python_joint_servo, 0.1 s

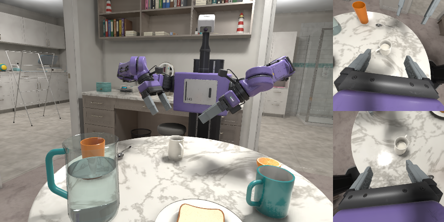R joints 107 37 83 84 102 78 -60, 580 -59 164, 10 57 -82, 99 -16 1, 94. L joints 121 34 49 67 12 -73 117, 636 132 169, 9 -76 -64, -100 -7 -6, 94. Torso joints 564. Camera 1338 255 329, -91 -35 -21, -36 93 3
right.servo_j([1.869, 0.650, 1.451, 1.463, 1.773, 1.361, -1.045])
right.gripper.move(0.094)
left.servo_j([2.105, 0.593, 0.853, 1.176, 0.217, -1.281, 2.048])
left.gripper.move(0.094)
torso.move(0.564)

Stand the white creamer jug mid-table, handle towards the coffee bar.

right.servo_j([1.897, 0.744, 1.452, 1.589, 1.769, 1.372, -1.013])
left.servo_j([2.001, 0.378, 0.850, 0.947, 0.235, -1.383, 2.091])
